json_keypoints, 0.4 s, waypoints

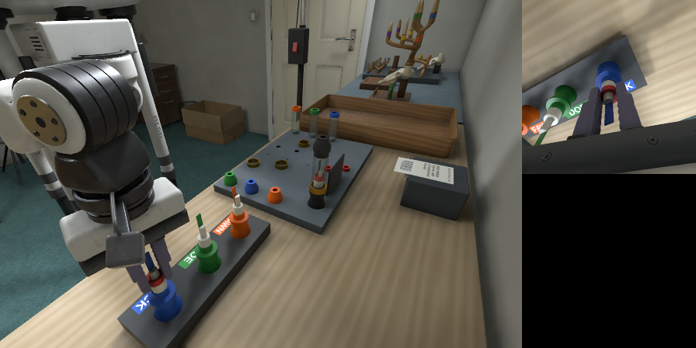R 707 -245 107, -1 0 -100, -22 -97 0, 19. Camera 947 -325 387, -50 68 -54, 82 57 -4
{"arm": {"points": [707.6, -245.0, 227.1, 711.2, -226.3, 107.1, 702.6, -264.0, 107.2]}}

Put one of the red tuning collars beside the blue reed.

{"arm": {"points": [707.8, -244.9, 227.1, 712.9, -219.4, 107.0, 701.1, -270.8, 107.1]}}
